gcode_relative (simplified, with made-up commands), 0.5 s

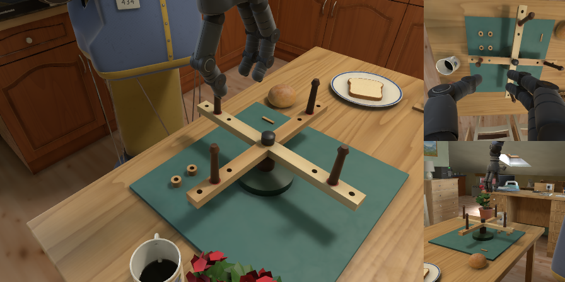R 755 10 320, 2 6 -100, -35 94 5, 49, tips 0 -37 177, 15 35 178, -15 35 178. Camera 1164 -198 577, -70 28 -65, 39 92 -2

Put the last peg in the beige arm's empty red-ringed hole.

G91 G1 X-0.8 Y2.7 Z4.0 A0.0 B0.0 C0.0 S49.4
